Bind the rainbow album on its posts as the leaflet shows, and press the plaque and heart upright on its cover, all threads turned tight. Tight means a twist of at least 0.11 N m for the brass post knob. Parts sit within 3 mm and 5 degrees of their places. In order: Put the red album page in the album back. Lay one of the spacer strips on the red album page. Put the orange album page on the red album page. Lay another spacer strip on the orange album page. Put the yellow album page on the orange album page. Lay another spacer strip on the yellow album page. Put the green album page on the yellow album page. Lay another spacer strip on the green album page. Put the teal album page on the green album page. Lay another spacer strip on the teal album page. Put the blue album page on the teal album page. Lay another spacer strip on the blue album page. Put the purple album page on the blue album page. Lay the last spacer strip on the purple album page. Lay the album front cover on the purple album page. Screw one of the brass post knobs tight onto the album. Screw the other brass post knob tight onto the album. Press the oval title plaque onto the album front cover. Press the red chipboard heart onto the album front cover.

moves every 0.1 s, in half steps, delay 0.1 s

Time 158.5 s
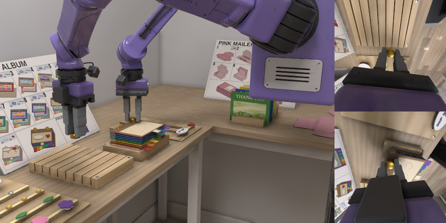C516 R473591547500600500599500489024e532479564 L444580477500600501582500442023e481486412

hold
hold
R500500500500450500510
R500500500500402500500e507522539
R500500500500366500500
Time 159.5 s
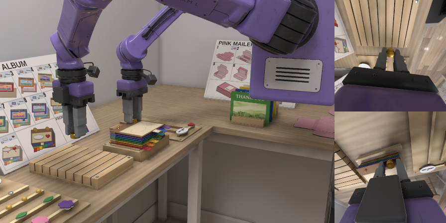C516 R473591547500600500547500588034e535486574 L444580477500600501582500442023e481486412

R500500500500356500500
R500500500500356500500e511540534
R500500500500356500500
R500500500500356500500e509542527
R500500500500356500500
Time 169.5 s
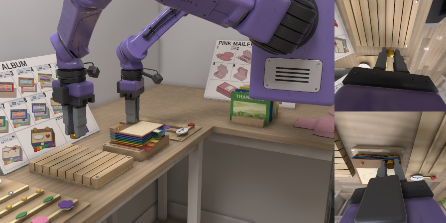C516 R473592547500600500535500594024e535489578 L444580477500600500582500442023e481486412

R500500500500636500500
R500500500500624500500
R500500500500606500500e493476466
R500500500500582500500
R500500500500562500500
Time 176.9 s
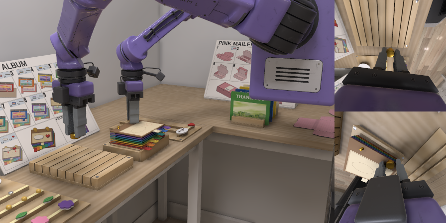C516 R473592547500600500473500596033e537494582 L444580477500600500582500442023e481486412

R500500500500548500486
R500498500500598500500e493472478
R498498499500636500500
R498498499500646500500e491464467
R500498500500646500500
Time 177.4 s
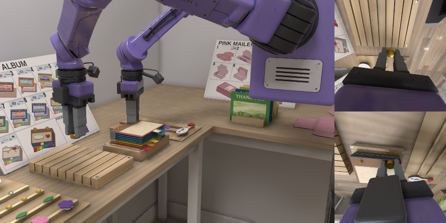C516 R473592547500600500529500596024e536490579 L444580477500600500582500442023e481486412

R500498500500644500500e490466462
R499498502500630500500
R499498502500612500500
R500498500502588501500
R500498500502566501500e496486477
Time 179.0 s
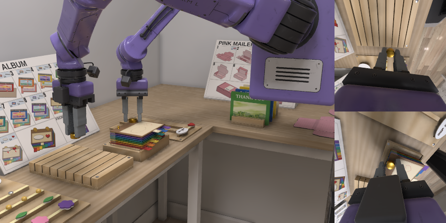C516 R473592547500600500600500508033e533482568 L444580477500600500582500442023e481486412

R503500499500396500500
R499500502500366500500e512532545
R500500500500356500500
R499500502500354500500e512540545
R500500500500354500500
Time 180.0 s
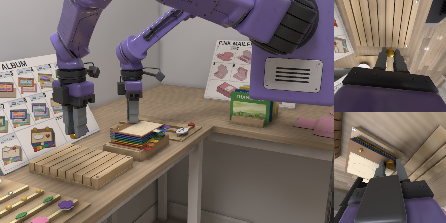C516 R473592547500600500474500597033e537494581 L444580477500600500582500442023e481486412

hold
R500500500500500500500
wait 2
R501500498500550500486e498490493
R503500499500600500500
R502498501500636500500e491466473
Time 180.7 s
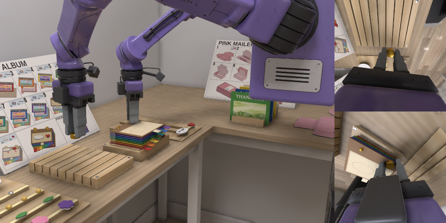C516 R473592547500600500478500598024e537494581 L444580477500600500582500442023e481486412

R500498500500644500500
R499498502500646500500e490464464
R499498502500644500500
R499498502500632500500e492470463
R500498500500612500500
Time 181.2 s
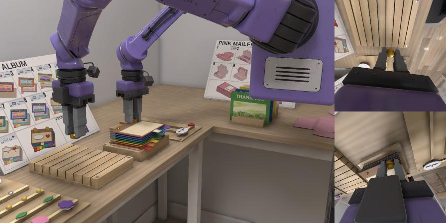C516 R473592547500600500574500567024e534486574 L444580477500600500582500442023e481486412

R500498500500588500500
R500498500500564500500
R500500500500538500500
hold
hold
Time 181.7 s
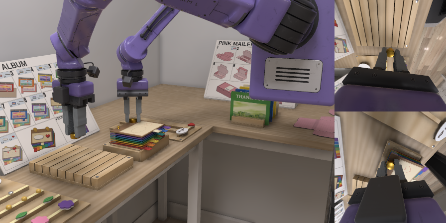C516 R473592547500600500600500509024e533482568 L444580477500600500582500442023e481486412

hold
R500500500502512501500
R500500500502524501500e499496496
R500500500500532500500
R500500500500532500500
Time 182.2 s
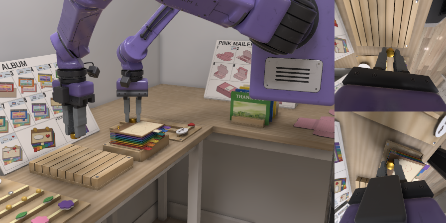C516 R473592547500600500600500501024e533481567 L445580477500600500582500442023e481486412

R500500500500524500500
hold
hold
hold
hold
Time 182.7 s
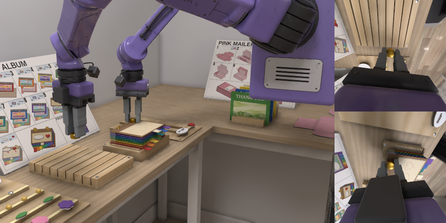C516 R473592547500600500599500486023e532480565 L444580477500600500582500442023e481486412

R500500500500500500492
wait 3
R500500500500502500500
R500500500500506500500
R500500500500510500500
R500500500500514500500
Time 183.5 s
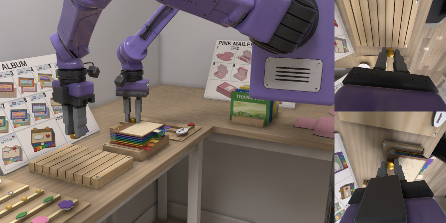C516 R473592547500600500599500485023e532480565 L444580477500600500582500442023e481486412

R500500500500500500500
hold
R500500500500494500500
hold
hold
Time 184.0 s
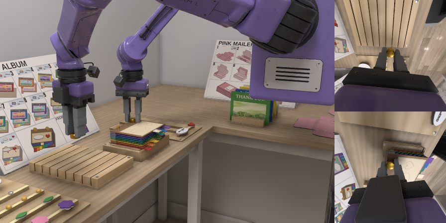C516 R473592547500600500599500484023e532480565 L444580477500600500582500442023e481486412

R500500500500502500500
R500500500500506500500
R500500500500508500500
R500500500500510500500
hold
hold
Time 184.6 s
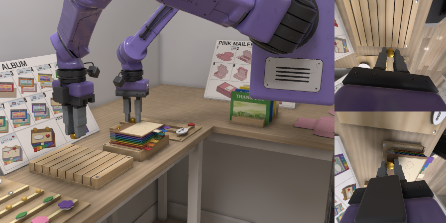C516 R473592547500600500598500481023e532480564 L445580477500600500582500442023e481486412

hold
R500500500500504500513
hold
hold
hold
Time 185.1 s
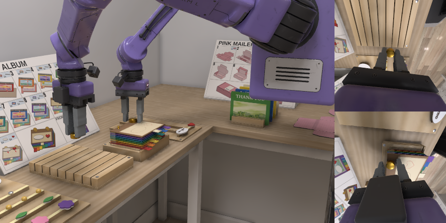C516 R473592547500600500598500479036e532480564 L444580477500600500582500442023e481486412

R502498501
R502488501
R502476501500498500500
R502466501500492500500
R508466503500480500504 L501500503
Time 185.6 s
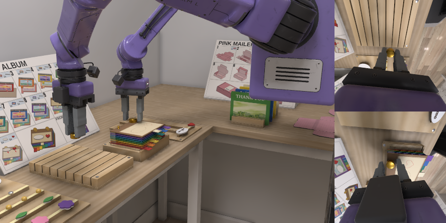C516 R473590547500600500598500478036e533479564 L444580477500600500582500442023e481486412

R517476506500456500500e521488531 L505500510500502500500
R529488513500430500505e524496545 L508500524500504500500
R542498519500406500500e530500558 L515498552500510500500
R551500525500392500500e536502564 L523498578500514500500
R557500525500386500500e541506568 L531500603500518500500
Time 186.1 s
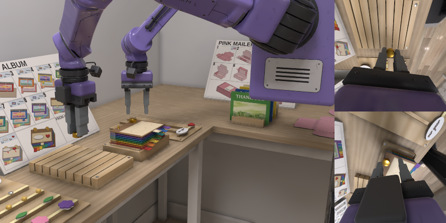C516 R478586549500600501599500516045e538476571 L446580481500600501580500441023e481486415

R559500526501384498500e543510569 L536500617500518500500
R559500526501384498500e546514568 L540500625500518500500
R557500525501384498500e547518564 L541498628501518503500
R557500525499384497500e552520563 L539500622501518503500
R559500526501384498500e555522560 L536502613502518501500
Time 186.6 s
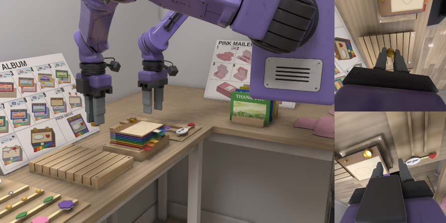C516 R490586554499600500550500586045e547478586 L453580506500600500572499430023e480489435

R559500526501384498500e556522556 L529512591500514500500
R559502526500384500500e559524553 L521526565500510500500
R558500523500384500500e561526550 L512532536
R558504523501386498500e560528545 L503532516502502501500
R554516522501390498500e550532537 L501524503
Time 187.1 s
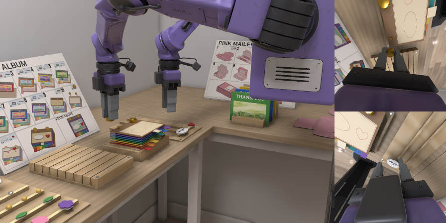C516 R503586560499600500465500594045e560483599 L459584525500600499564499423023e483495452

R548532520501400498500e542538532 L500516500
R537550516501424498500e522540523
R526562511500450500500 L498504499
R515556505500476500500
R506542502
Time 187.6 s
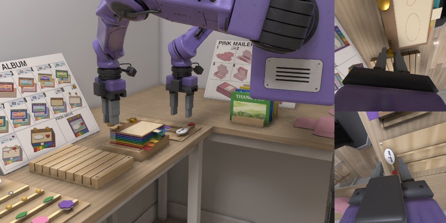C516 R512593564500600500414500550045e568491605 L459587525500600500564500423023e483497453

R502524501
R500514500
R500506500500500500500
hold
hold
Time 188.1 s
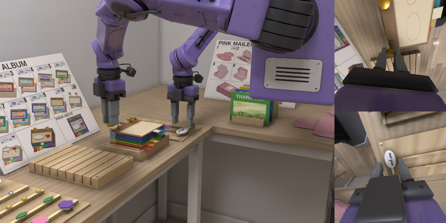C516 R513600565500600500412500547045e566494605 L459587525500600500564500423023e483497453

R501500498
hold
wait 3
L502500501e491522488
Le484548473
Le481568470
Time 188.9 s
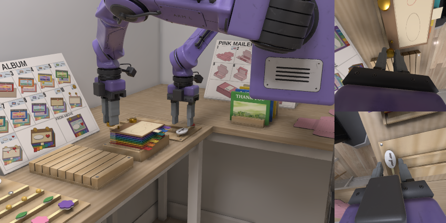C516 R513600565500600500412500547045e566494605 L459587525500600500564500423023e482498452

Le484572469
Re500502500 Le491574473
Le496574475
Le502578482
Le509582488
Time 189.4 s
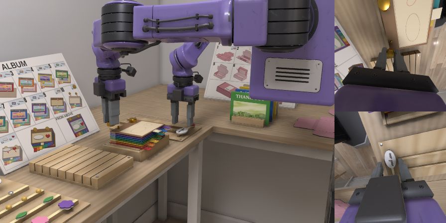C516 R513600564500600500412500547045e566494605 L459587525500600500564500423023e480513446

Le513580492
L499502497e518578498
Le525580503
Le521560506
hold
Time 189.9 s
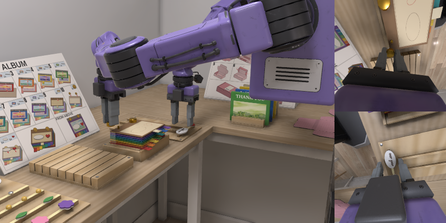C516 R513600564500600500412500547045e566494605 L459587525500600500564500423023e482531444

L500500500
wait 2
L507500505
L511500510
L521500518
L526498522e508506520
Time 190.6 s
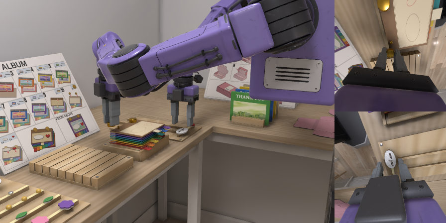C516 R513600564500600500412500547045e566494605 L460587526500600500564500423023e484535445

L525500520e507506515
L516502514
L508508507
L503510503
L500512500
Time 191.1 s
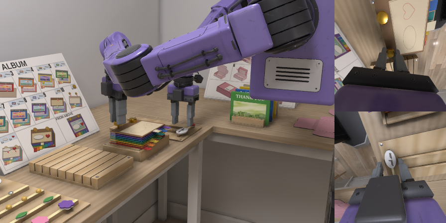C516 R513600565500600500412500547045e566494605 L464588529500600500564500423023e485535448

L500510500
hold
hold
hold
L501500498500508500504
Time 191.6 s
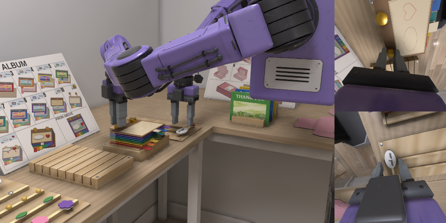C516 R513600564500600500412500547045e566494605 L464590529500600500564500423023e486536448

L501500498500548500500
L501502498498592499500
L501504498498622499500
L501504498498634499500
L499506496498636499500
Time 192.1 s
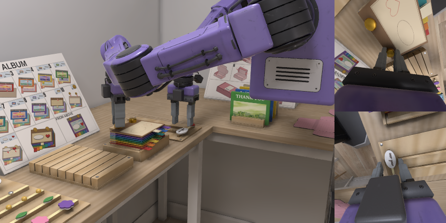C516 R513600564500600500412500547045e566494605 L464590529500600500526500403023e485535448

L499504496498638499500
L499504496498638499500
L499504497498638499500
L499504497498636499500
L499504497498636499500
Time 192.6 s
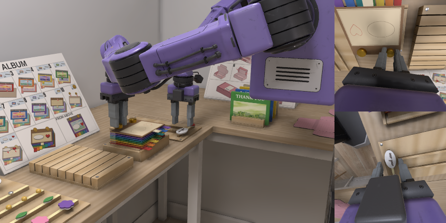C516 R513600565500600500412500547045e566494605 L464590529500600500429500429023e485534447

L497504497498636499500
L497504497500638500500
L497504497500638500500
L497504497500638500500
L496504499500636500500
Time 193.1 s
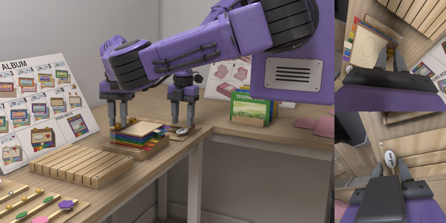C516 R513600565500600500412500547045e566494605 L464590529500600500403500525023e484533447

L496504499500636500500
L496504499499638502500
L498504499499638502500
L498504499500638500500
L498504499500636500500
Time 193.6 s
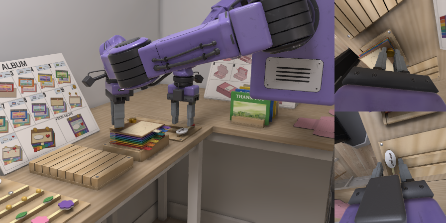C516 R513600564500600500412500547045e566494605 L464590529500600500473500596023e484532448

L498504499500636500500
L498504499500638500500
L498504499500638500500
L500504500500638500500
L500504500500638500500
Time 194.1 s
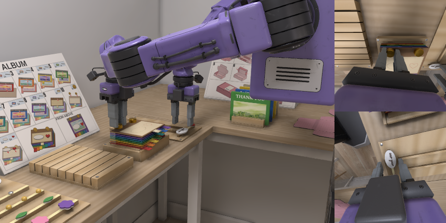C516 R513600564500600500412500547045e566494605 L464590529500600500570500572023e484531448

L500504500500630500500
L500504500500590500500
L498504499500546500500
hold
L498504499
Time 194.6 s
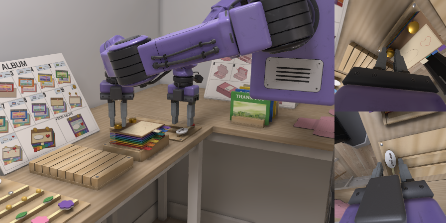C516 R513600564500600500412500547045e566494605 L464590530500600500600500499023e484531448

hold
L500500500500500500500
hold
hold
hold
hold
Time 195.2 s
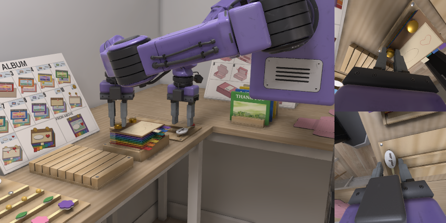C516 R513600564500600500412500547045e566494605 L464590530500600500600500497023e483531448

L498502499500450500510
L498504499500402500500e497492501
L498504499500366500500
L500502500500356500500e497490501
L500498500500354500500
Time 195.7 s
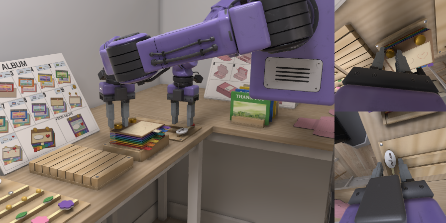C516 R513600564500600500412500547045e566494605 L464591530500600500586500551033e483529448

L500500500500354500500e496484501
L501500498500356500500
L501500498500356500500e495482502
L501500498500356500500
L500500500500356500500e497484501
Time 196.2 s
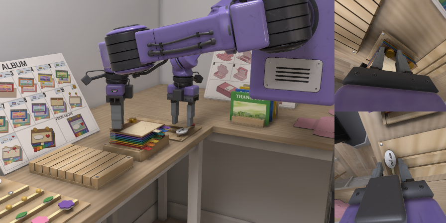C516 R513600564500600500412500547045e566494605 L464591529500600500493500600033e482525448

L500502500500356500500
L500502500500354500500e498486506
L501502498500354500500
L499500497500354500500e497480501
L499500497501356498500
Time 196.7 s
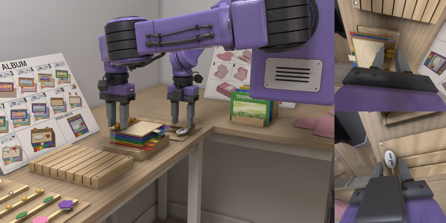C516 R513600564500600500412500547045e566494605 L464591529499600500408499538033e481521448

L500500500501356498500e499478504
L500498500500356500500
L500498500500356500500e500476506
L500498500500356500500
L500500500500356500500e502480507
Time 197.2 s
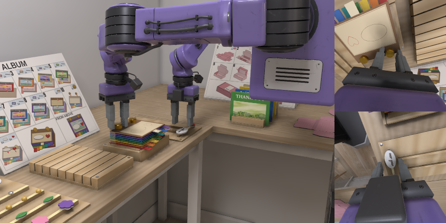C516 R513600565500600500412500547045e566494605 L464591529499600500424500435033e481515450

R500500500 L500500500500354500500
L500500500500354500500e503474510
L500500500500354500500
L500500500500364500500e505474510
L500498500500404500500
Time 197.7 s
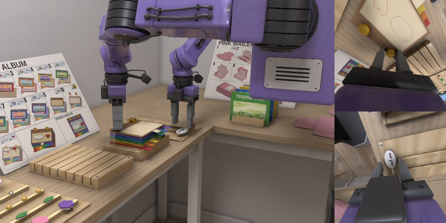C516 R513600565500600500412500547045e566494605 L463591529499600500524500403033e481509452

hold
hold
hold
hold
L501500498500548500484e496512492
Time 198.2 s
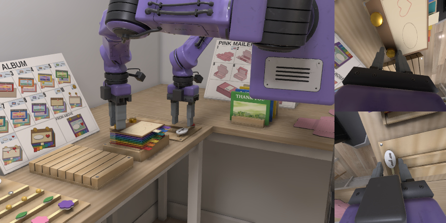C516 R513600565500600500412500547045e566494605 L463591529500600500553500415033e482507453

L503500499500598500500
L501500498500634500500e495530485
L500500500500644500500
L500500500500644500500e497532486
L501500498500644500500
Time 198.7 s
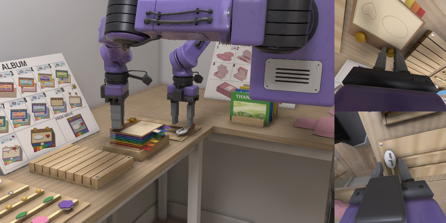C516 R513600565500600500412500547045e567494605 L464591529499600500477500403024e481511451

L501500498500644500504e498530493
L501500498498646499500
L501500498498646499500e501528496
L501500498498644499500
L499500497500644500500e501528492
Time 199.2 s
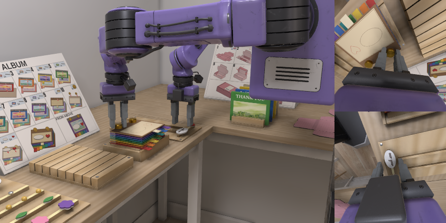C516 R513600565500600500412500547045e566494605 L464591529500600500403500477024e481516449

L499500497500644500500
L499500497500644500500e503528492
L499500497498644499500
L499500497498644499500e505524498
L497500497500646500500
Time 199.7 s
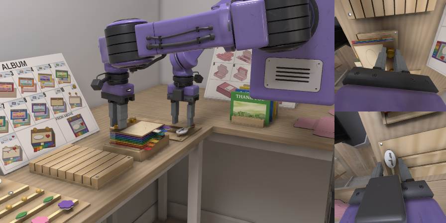C516 R513600565500600500412500547045e566494605 L464591529500600500435500576024e481522448

L497500497500646500500e504526499
L496500499500644500500
L496500499500644500500e506524500
L498500499500644500500
L498500499500646500500e504516499
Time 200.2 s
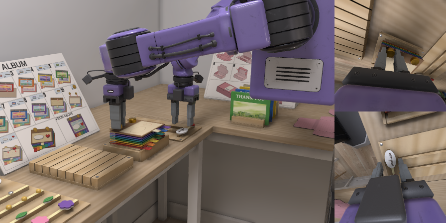C516 R513600565500600500412500547045e566494605 L464591529500600500538500593024e482527448

L498500499500644500500
L498500499500644500500e506520500
L498500499500636500500
L498500499500596500500
L498500499502550501500
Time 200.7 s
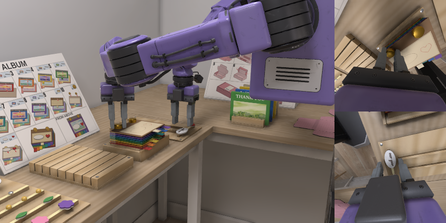C516 R513600565500600500412500547045e566494605 L464591529500600499599500512024e483530448

hold
hold
hold
L499500502500450500510e501500504
L499500502500402500509
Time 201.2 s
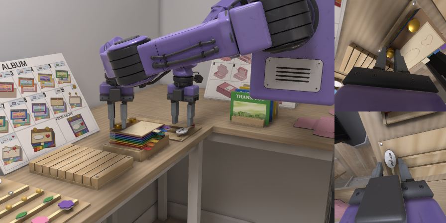C516 R513600565500600500412500547045e566494605 L464591529500600500600500499024e483531447

L500500500500366500500e495484502
L500500500499356502500e496484501
L503500499500356500500
L502500501500356500500e497486503
L500500500500356500500
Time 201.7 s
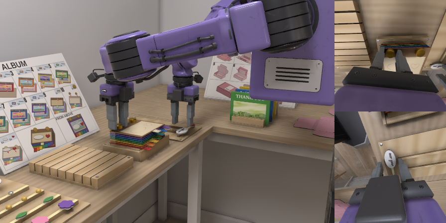C516 R513600565500600500412500547045e566494605 L464591529500600500555500584033e483528448

L500498500500354500500e496484505
L500498500500354500500
L500498500500356500500e496482505
L500498500500356500500
L500500500500356500500e497482501
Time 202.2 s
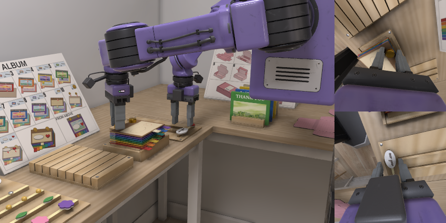C516 R513600565500600500412500547045e566494605 L464591529500600500450500587033e482524448

L500500500500356500500
L500500500500356500500e498484506
L500498500500354500500
L500500500500354500500e499478504
L500498500500356500500
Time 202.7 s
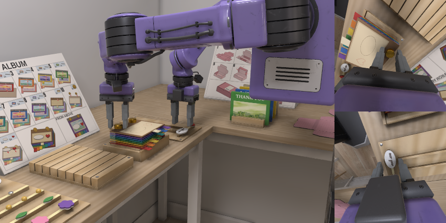C516 R513600565500600500412500547045e566494605 L464591529500600500400500495033e481519449

L500500500500356500500e501476504
L500498500500356500500
L500500500500356500500e502476507
L500500500500356500500
L500500500500356500500e502478505
